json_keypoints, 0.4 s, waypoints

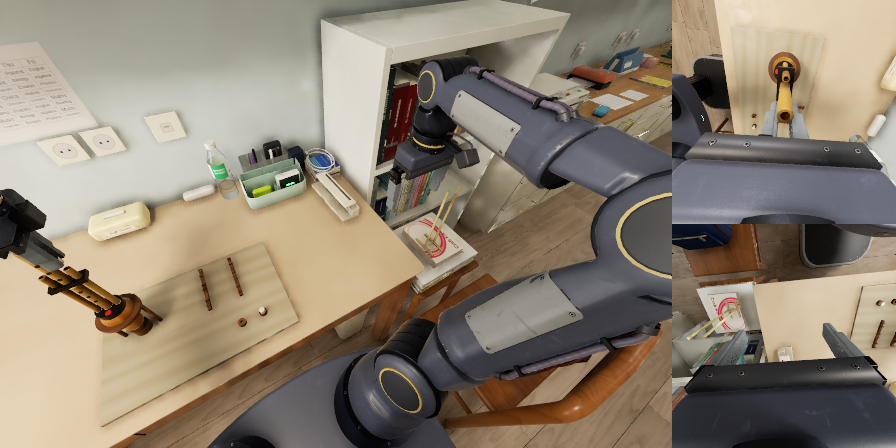R 318 -386 1102, 0 0 -100, 0 100 0, 110. L 509 285 1089, 0 0 -100, 100 2 0, 14. Base. Camera 40 -38 1479, 57 -32 -76, -49 -87 0
{"right": {"points": [318.5, -386.6, 1222.1, 318.2, -451.4, 1102.0, 318.2, -321.4, 1102.2]}, "left": {"points": [508.5, 285.4, 1209.0, 525.3, 285.7, 1089.0, 491.7, 285.0, 1089.0]}, "base": [0.0, 0.0, 0.000]}

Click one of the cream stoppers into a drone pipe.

{"right": {"points": [318.6, -386.6, 1222.0, 318.3, -451.5, 1102.0, 318.3, -321.5, 1102.1]}, "left": {"points": [508.4, 285.0, 1199.2, 518.4, 285.2, 1079.2, 498.3, 284.8, 1079.2]}, "base": [0.1, 0.1, 0.000]}
